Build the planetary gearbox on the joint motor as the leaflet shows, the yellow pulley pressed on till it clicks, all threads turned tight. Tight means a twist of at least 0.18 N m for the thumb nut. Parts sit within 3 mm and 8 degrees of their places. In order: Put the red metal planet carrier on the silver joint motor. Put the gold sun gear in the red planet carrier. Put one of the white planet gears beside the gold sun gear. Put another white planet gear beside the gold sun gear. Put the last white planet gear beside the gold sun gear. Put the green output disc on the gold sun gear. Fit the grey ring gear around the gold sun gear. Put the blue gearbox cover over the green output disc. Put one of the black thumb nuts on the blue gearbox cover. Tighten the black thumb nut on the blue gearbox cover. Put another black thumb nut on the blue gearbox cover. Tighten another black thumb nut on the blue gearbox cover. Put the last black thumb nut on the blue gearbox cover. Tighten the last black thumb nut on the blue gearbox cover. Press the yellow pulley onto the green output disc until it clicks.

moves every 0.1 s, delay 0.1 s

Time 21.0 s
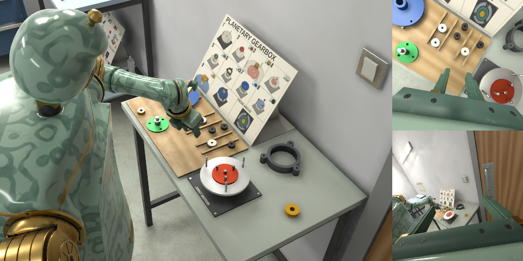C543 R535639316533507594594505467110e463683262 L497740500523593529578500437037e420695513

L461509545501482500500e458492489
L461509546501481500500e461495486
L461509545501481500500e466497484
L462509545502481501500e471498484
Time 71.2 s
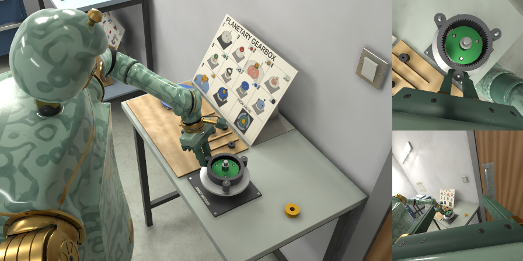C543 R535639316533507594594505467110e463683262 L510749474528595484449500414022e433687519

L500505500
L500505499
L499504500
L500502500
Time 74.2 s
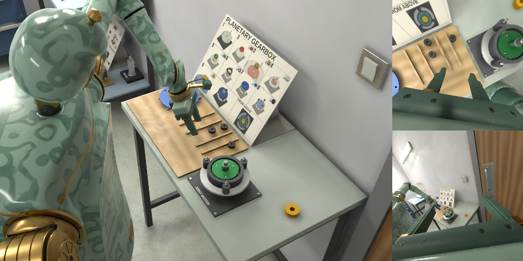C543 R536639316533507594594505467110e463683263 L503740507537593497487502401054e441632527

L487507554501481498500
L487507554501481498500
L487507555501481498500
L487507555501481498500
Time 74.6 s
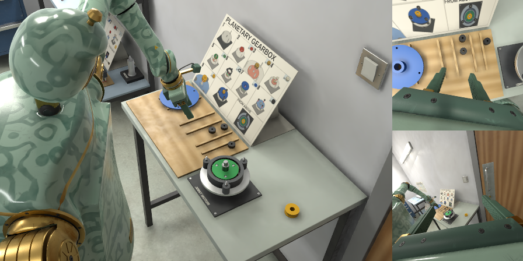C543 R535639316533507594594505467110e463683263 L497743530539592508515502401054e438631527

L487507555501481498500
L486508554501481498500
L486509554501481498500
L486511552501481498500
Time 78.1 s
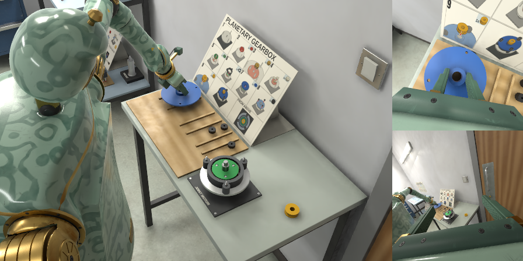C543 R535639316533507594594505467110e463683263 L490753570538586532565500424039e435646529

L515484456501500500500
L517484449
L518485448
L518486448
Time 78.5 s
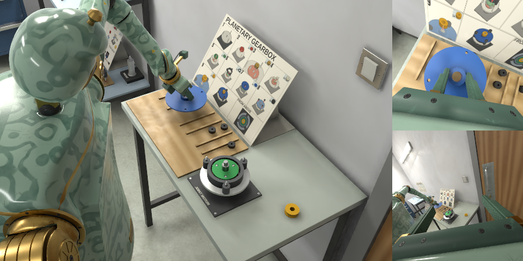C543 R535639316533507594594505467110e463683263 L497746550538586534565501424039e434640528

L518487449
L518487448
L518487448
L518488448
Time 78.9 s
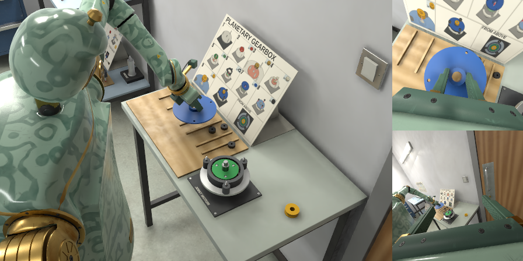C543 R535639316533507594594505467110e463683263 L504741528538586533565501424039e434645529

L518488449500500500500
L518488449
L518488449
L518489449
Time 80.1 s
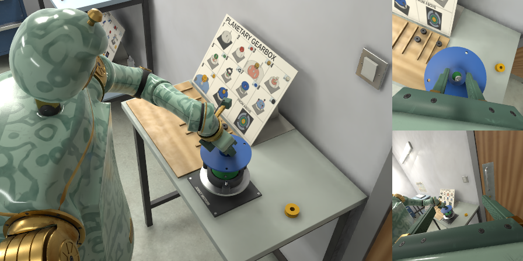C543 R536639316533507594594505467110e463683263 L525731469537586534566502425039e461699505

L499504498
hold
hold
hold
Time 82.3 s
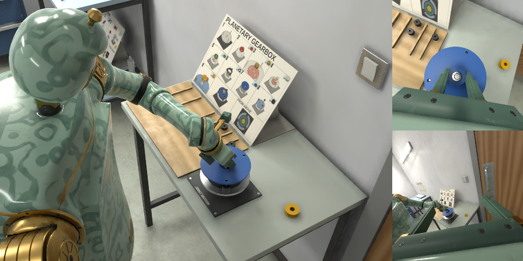C543 R535639316533507594594505467110e463683263 L525740466537586534566501425039e459702503

L500504500
L500505499
L500505500
L499505500
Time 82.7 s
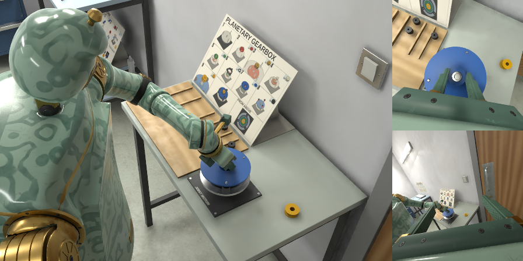C543 R535639316533507594594505467110e463683263 L525743466537586534566502425039e458702503

L499505500
L499504500
L499504500
hold
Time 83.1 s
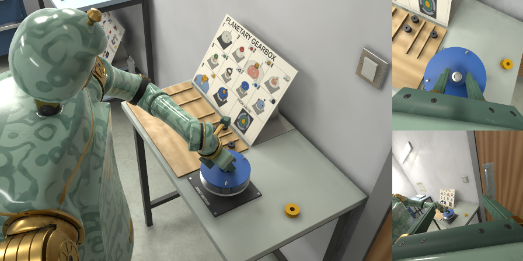C543 R535639316533507594594505467110e463683263 L525744466538586534566500425039e458702503

hold
L499502500500501501510
L499501500
hold
hold
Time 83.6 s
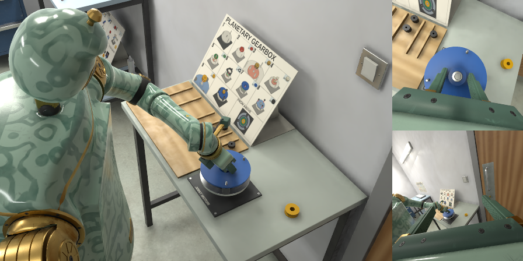C543 R535639316533507594594505467110e463683263 L525744466538586533565501424049e458702503

hold
hold
L500487500
L500475503499498500500
L503478516492487500500
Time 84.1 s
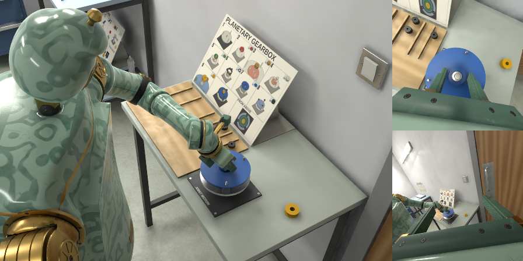C543 R535639316533507594594505467110e463683263 L525741466538586533565501424049e458702504

L505490531484475500500e492488514
L507502542480467501500
L507510546480464501488
L507515545481463502500
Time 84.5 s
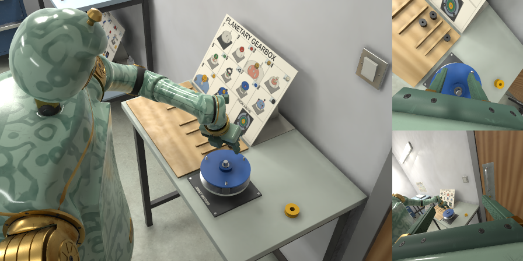C543 R535639316533507594594505467110e463683263 L527738480526593525588487455049e456697509

L507517545482462504500
L507518544484461505500
L507520543486461506500e507502496
L506525536489463507500
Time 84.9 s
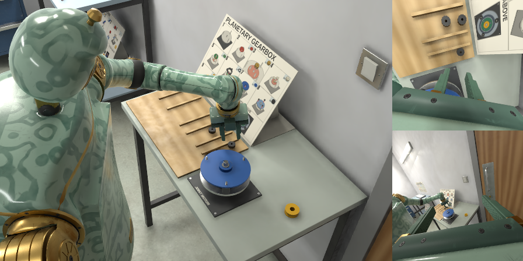C543 R535639316533507594594505467110e463683263 L531747501509599508598490520037e455694511

L504528527491468508500
L502525515495479505500
L500520505498490502500
L499512500
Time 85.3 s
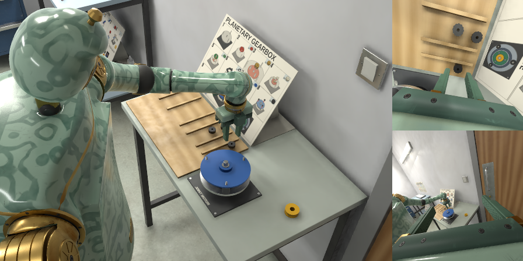C543 R536639316533507594594505467110e463683263 L532756508500600500586500550037e459696508

hold
hold
hold
hold
L501509499
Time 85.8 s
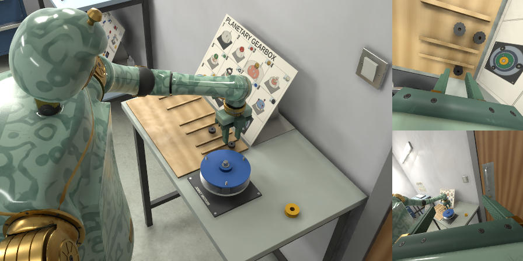C543 R535639316533507594594505467110e463683263 L532758508500600500586500551037e459698507

L502518499501501500500
L502519499
L501513499
L500507500
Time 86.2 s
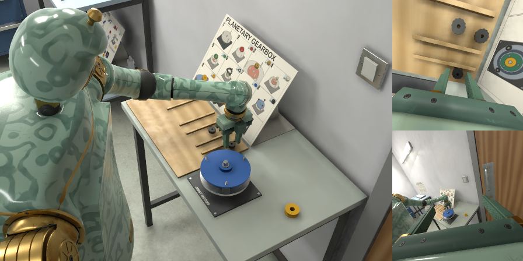C543 R535639316533507594594505467110e463683263 L532764508499600500586500550037e461700505

hold
hold
L499499500500500500475
hold
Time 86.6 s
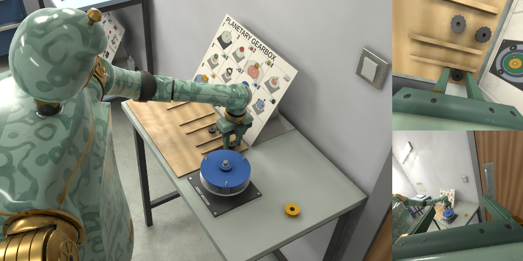C543 R535639316533507594594505467110e463683263 L532766508500600501586500550037e461700504

hold
hold
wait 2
L500484500
L500468499500498499500
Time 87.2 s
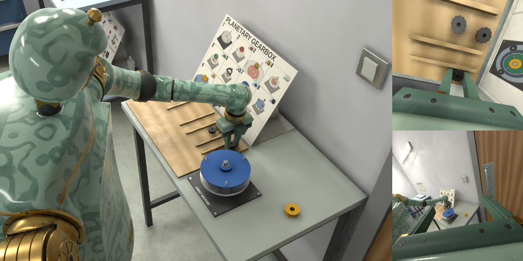C543 R535639316533507594594505467110e463683263 L532766508500600501586500550024e461700504

L498458491500485499500
L496458481500470500500
L495462468500461501500
L494469458499458501500
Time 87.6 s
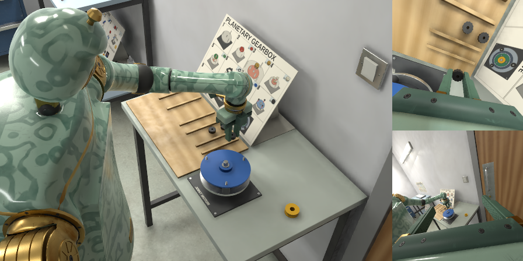C543 R535639316533507594594505467110e463683263 L532751504501600501574499567024e459695509

L492475451499456500500
L491479448499456500500e510497498
L491483446499457500500
L492486445499457500500
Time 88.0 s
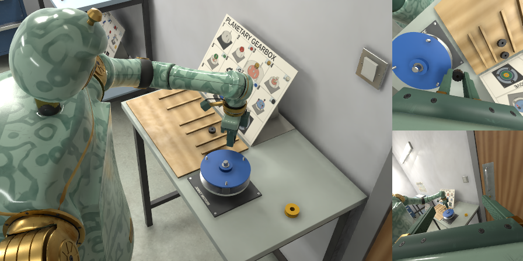C543 R535639316533507594594505467110e463683263 L529740485500600501521499598024e461693510

L492489444499456500500
L491491445499456500500
L491497448499459500500e521503484
L493504455499464500500e517508482
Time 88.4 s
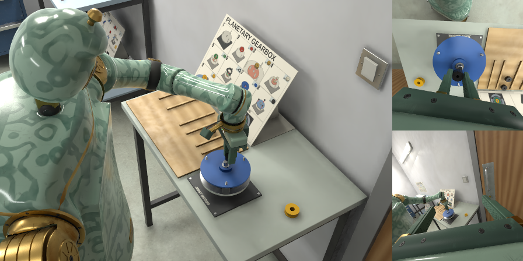C543 R535639316533507594594505467110e463683263 L525735460500600500453500588024e472692505

L495512470499474500500
L498515487499486500500
L498511497499494500500
L499503499
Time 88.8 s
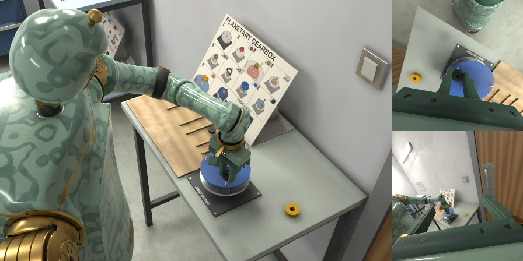C543 R536639316533507594594505467110e463683262 L524739449499600500428500570024e474695501

hold
hold
hold
hold
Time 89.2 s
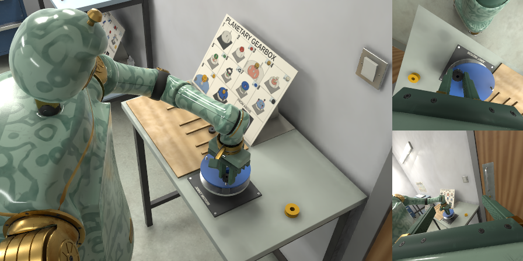C543 R535639316533507594594505467110e463683262 L524740449500600499427500568024e473695501

L500501500
L500502500
L500503500
L500504500
L500505500
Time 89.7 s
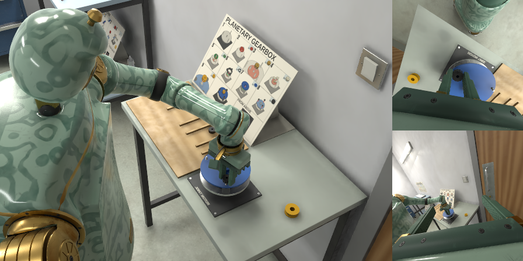C543 R535639316533507594594505467110e463683262 L524741449500600499427500569024e473696500

L500505500
L500505500
L500508500
L500505500
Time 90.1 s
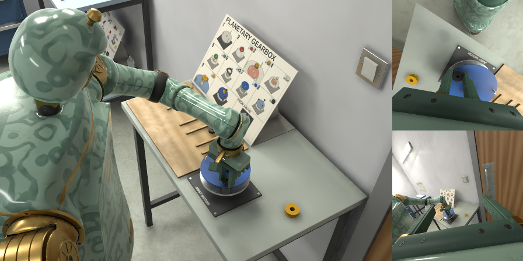C543 R535639316533507594594505467110e463683263 L524744449500600499427500569024e472697500

L500500500
hold
hold
hold
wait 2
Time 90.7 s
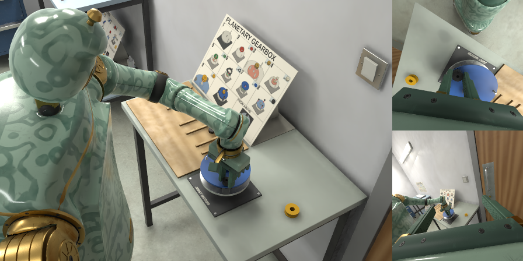C543 R535639316533507594594505467110e463683263 L524744449500600499427500569024e472697500

L501500499500504500500
L501500499500511500500
L501500499500529500500
L501500499500548500500e499504497
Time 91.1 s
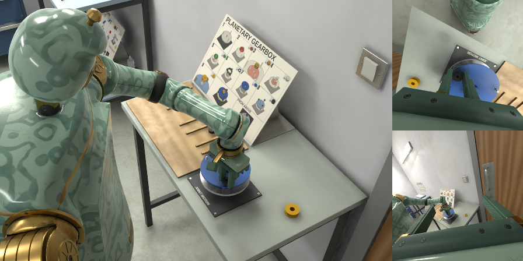C543 R535639316533507594594505467110e463683262 L524744449500600499435500576024e473697500

L501500499500558500500
L501500499500560500500e498506496
L501500499500561500500
L501500499499561500500
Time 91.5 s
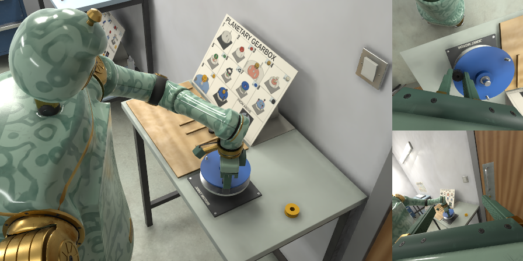C543 R535639316533507594594505467110e463683262 L524744449499600500511500599024e472698499

L501500499499561500500e497506495
L501500499499560500500
L501500499499560500500e497507495
L501500500499561500500
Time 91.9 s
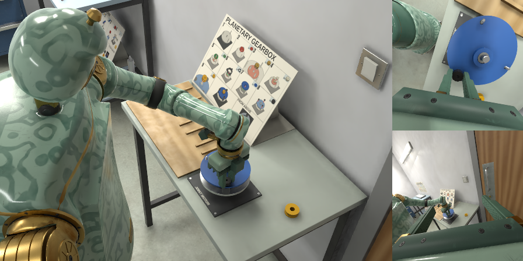C543 R535639316533507594594505467110e463683263 L524744449499600500583501556024e471700497

L501500500499560500500e497506495
L501500500499560500500
L502500500499560500500e498506495
L502500500499561500500
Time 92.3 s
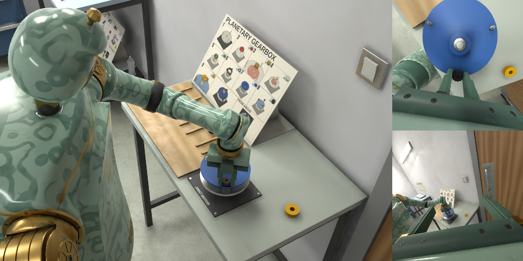C543 R535639316533507594594505467110e463683263 L524744449499600500596501473024e470703495

L502499500499560500500e497507494
L502499500499560499500
L502499500499560499500
L502499500499560499500e498507493
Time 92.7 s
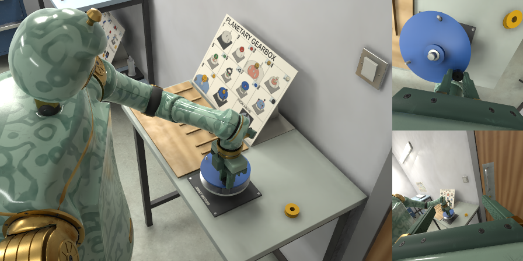C543 R535639316533507594594505467110e463683263 L524744449499600500541500409024e469705493

L502499499499560499500
L502499499499560499500
L502499499499560499500
L502500499499560500500e500500499
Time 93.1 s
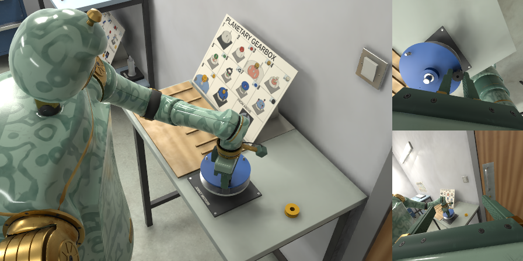C543 R535639316533507594594505467110e463683263 L523744449499600500458500409024e468707492

L502499499499561500500
L502499499498557500500
L502499499499539500500e498505495
L502499499499520500510
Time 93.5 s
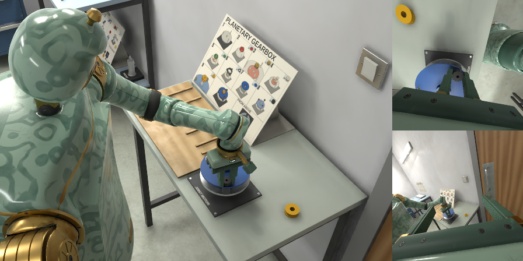C543 R535639316533507594594505467110e463683263 L524744449499600500405499469024e468707491

L502499499499505500500
L502500499499492500500
L500500500500471500500
L499499501501452500500e502495505
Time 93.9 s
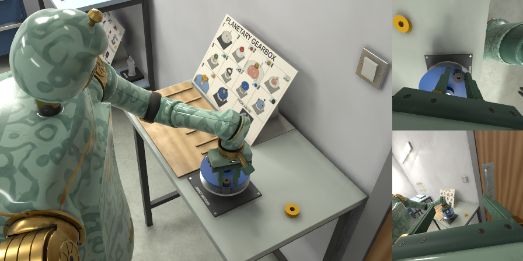C543 R535639316533507594594505467110e463683262 L524744449499600499408499461034e468708491

L499499500501443500500
L500500499500441500500e502495505
L500500500500440500500
L500499501500440500500e502496505
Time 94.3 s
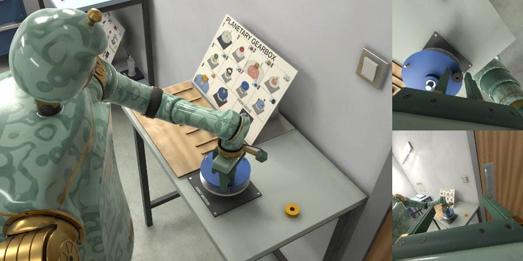C543 R535639316533507594594505467110e463683262 L524744449499600499459499409034e469706492

L499499500501440500500
L499500500501440500500e502496504
L500499500501440500500
L500500500500440500500e501495504
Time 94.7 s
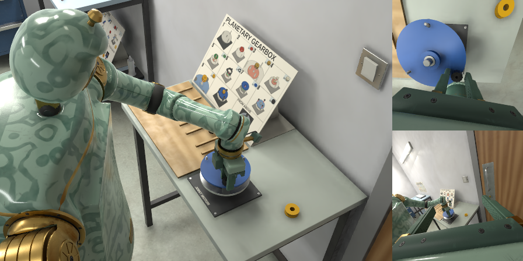C543 R535639316533507594594505467110e463683262 L524744449499600500543500410034e470704495

L500500500500440500500
L499500500501440500500e501496503
L499499500501440500500
L499499500500440500500
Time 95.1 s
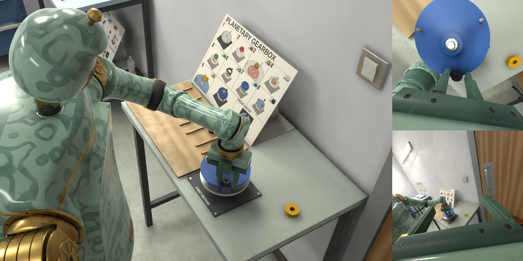C543 R535639316533507594594505467110e463683263 L524744449499600500597500475034e471701496

L500500500500440500500e502496503
L500500500500440500500
L499500500500440500500
L499499501501440500500e502496503
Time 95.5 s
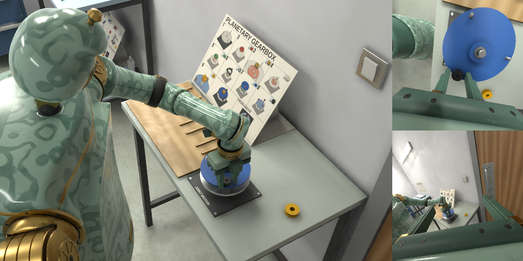C543 R535639316533507594594505467110e463683263 L524744449500600499581501558034e472699498

L499499500500440501500
L500499499500440500500
L500500500500440500500e502496502
L500500500500440500500
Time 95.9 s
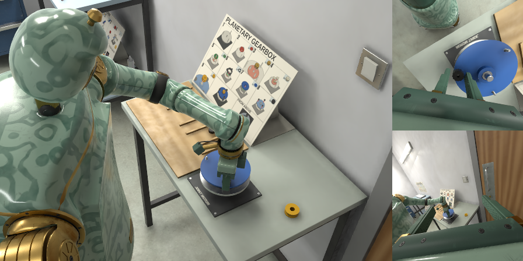C543 R535639316533507594594505467110e463683263 L524744449500600500508500600034e473697499

L499500500500440500500
L500499501501440500500e502497502
L500499500500440500500
L499500499500444500466
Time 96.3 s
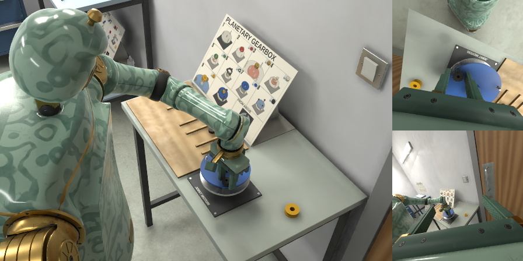C543 R535639316533507594594505467110e463683262 L524744449500600500429500570034e473696500

L499500500500461500500
L501500499500480500500
hold
hold
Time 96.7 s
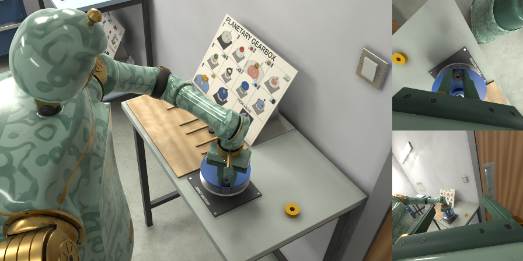C543 R535639316533507594594505467110e463683263 L524744449499600500404499528025e474694501

hold
L501500499500504500500
L501500499499511500500
L501500499499530500500e497505497
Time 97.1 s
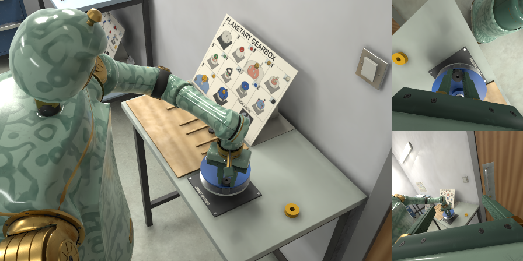C543 R535639316533507594594505467110e463683262 L524744449499600500405499532025e474694501

L501500499499548500500
L501500499499559499500
L501500499499561500500e498506497
L501500499499562500500
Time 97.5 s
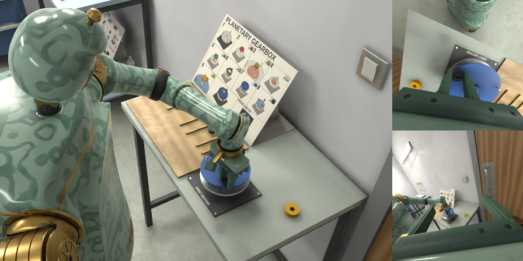C543 R535639316533507594594505467110e463683263 L524744449499600500446500584025e473695500

L501500499499562500500
L501500499499561499500e497506496
L501500499499561500500
L501500499499562500500
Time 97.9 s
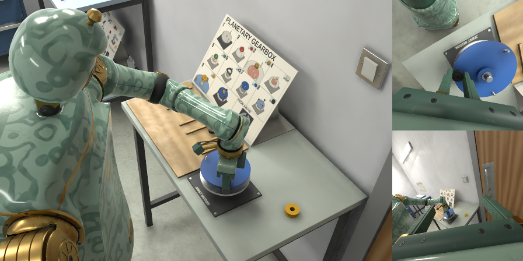C543 R535639316533507594594505467110e463683262 L524744449499600500529500596025e473697499

L501500499499562500500e497506496
L501500499499561500500
L501500499499561500500
L501500499499562500500e497506496
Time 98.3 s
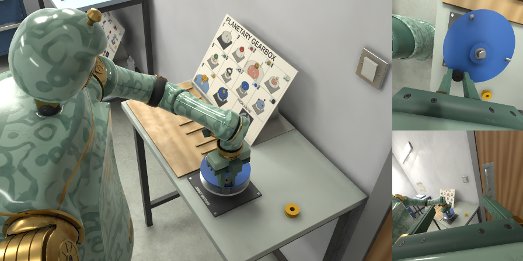C543 R535639316533507594594505467110e463683263 L524744449500600500592500539025e472699498

L501500499499561500500
L501499499499561501500e497506495
L501499499499562501500
L501499499499562500500
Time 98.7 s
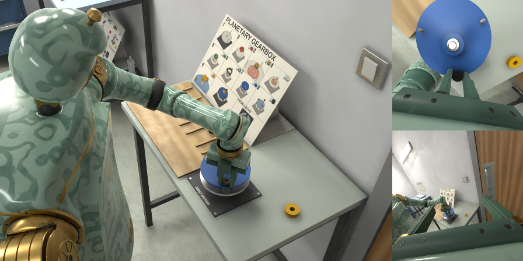C543 R535639316533507594594505467110e463683263 L524744449499600500589501455025e471701497

L502499500499561500500e498506495
L502499499499561500500
L502499499499561499500
L502499499499562499500e497507494
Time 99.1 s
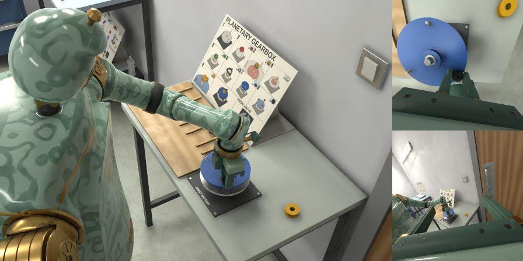C543 R535639316533507594594505467110e463683263 L524744449499600500523500403025e470703495

L502499499499562499500
L502499499499561500500
L502499499499561500500e497507493
L502499499498562500500
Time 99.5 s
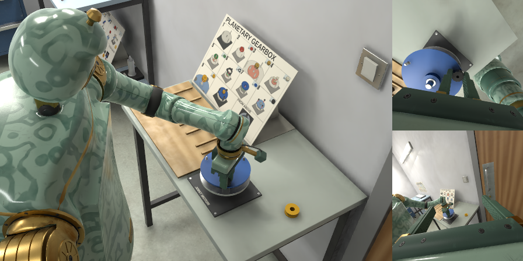C543 R535639316533507594594505467110e463683263 L524744449499600501440500420025e469705493

L502499499498558500500
L502499499499540500500
L502499499499521500510e498504495
L502499499499505500509
